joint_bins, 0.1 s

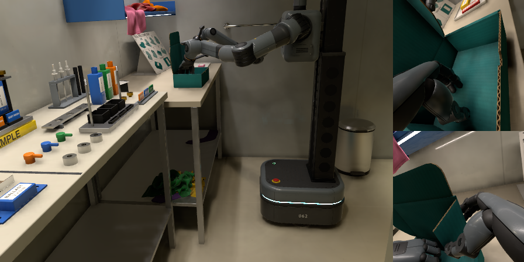R joints 35 31 -13 98 59 -59 52, 686 -93 955, 4 83 -56, 100 -4 1, 58, tips 17 9 123, 27 83 124, 6 84 125, -16 83 121. L joints 56 44 -55 94 68 -58 3, 634 47 819, 0 2 -100, -61 80 2, 42, tips 16 -17 124, 26 -76 124, 6 -76 124, -15 -78 121. Torso joints 546. Base. Camera 263 1885 1187, 17 -93 -33, -98 -16 -5

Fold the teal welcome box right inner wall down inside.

128 130 130 126 132 126 125 148 128 128 128 128 128 128 128 128 128 128 128 128 128 128 128 128 128 128 128 131 128 128 128 128 128 128 128 128 128 128 128 128 128 128 128 128
